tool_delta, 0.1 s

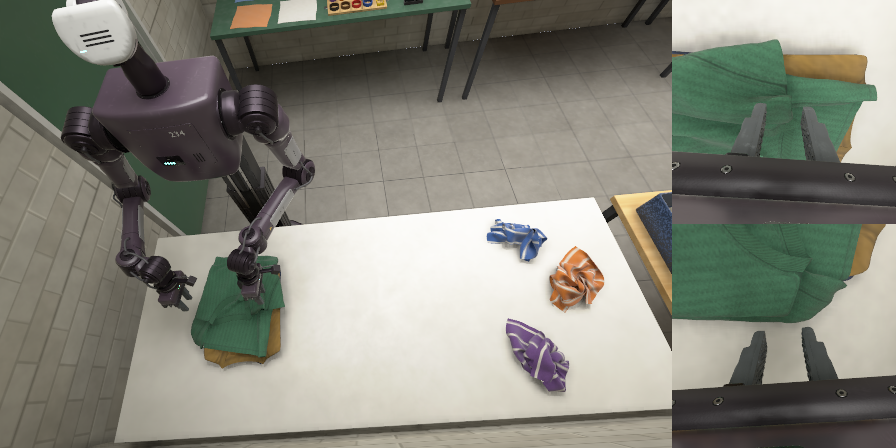R -613 1057 251, 1 97 -25, 5 -25 -97, 33. L -350 1057 269, 1 97 -24, 5 -24 -97, 33. Base. Camera 2014, -8 89 45, 100 9 0

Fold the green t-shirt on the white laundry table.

R498496530513500500500 L508492529513500500500 B500500500
